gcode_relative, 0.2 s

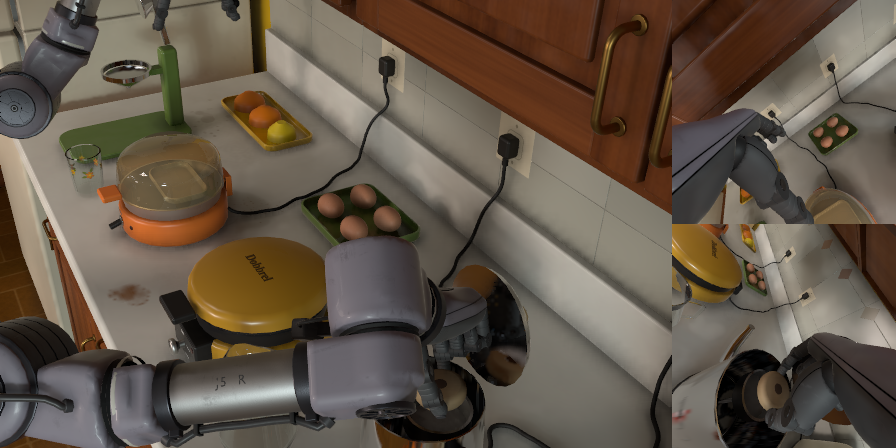R 610 -565 1136, 24 -19 -95, 71 71 4, 30, tips 14 14 124, 23 74 126, 5 45 62, -12 43 56, -28 41 51. L 608 135 1291, 0 0 -100, -100 0 0, 96, tips 15 12 123, 26 -105 124, 5 -106 125, -16 -106 122, -40 -102 103. Base. Camera 240 -1052 1711, 38 75 -54, 89 -45 0

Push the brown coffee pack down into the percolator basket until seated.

T1 G91 G1 X1.1 Y0.5 Z-9.5 A0.0 B0.0 C0.0 S15.2
